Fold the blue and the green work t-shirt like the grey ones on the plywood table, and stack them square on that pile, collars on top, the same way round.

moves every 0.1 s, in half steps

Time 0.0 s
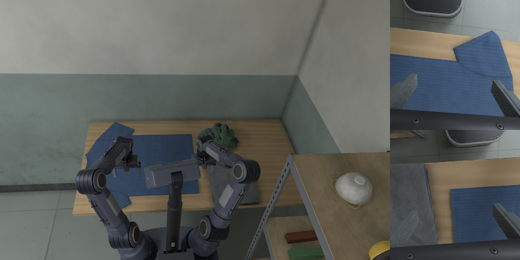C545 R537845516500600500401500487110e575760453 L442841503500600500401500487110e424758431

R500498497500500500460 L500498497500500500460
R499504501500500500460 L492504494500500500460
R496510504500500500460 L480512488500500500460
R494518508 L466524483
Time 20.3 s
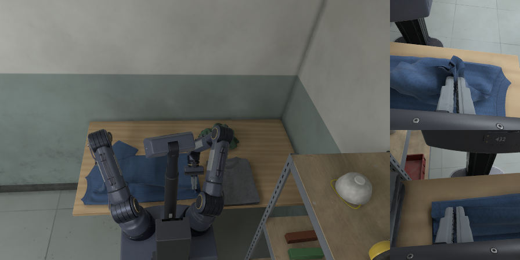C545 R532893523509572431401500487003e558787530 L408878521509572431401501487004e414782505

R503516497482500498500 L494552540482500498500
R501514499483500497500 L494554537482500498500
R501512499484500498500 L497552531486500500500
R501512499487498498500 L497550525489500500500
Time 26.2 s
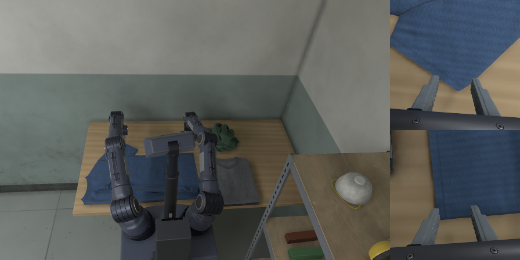C545 R523892598504596471401500487045e543812544 L410891609498600510401499488054e424812528

L508474428
L510472415503500500500
L511474408
L511476403501500499500
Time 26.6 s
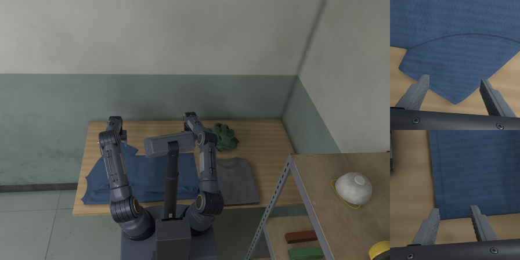C545 R523892598504595471401500487045e543812544 L412886592498599512401500488075e421790516

L511480403501500499500
L510484401503500500500
L511488400503500500500
L511492403503500500500
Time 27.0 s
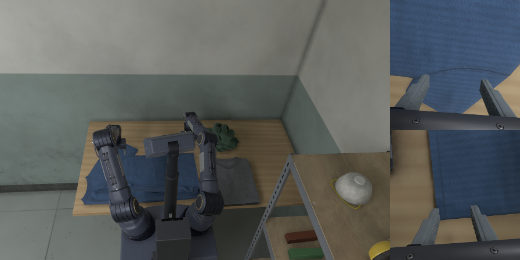C545 R523892598504595471401500487045e543812544 L414883572498599515401500488075e420776501

L510496401503500500500
L510500401503500500500
L510500401504500501500
L511502403506500500500
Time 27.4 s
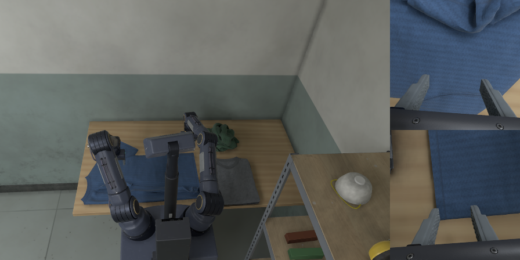C545 R523892598504595471401500487045e543812544 L416882551498598518401500488075e419767488

L510502401506500500500
L508502403507500502500
L510504404507500502500
L511512408507500502500
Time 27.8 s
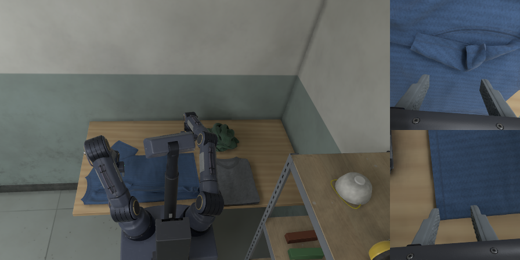C545 R523892598504595471401500487045e543812544 L418883531497597523401500487075e420761473

L510522410507500502500
L510536424506500500500
L509544438504500499500
L508542453503500500500
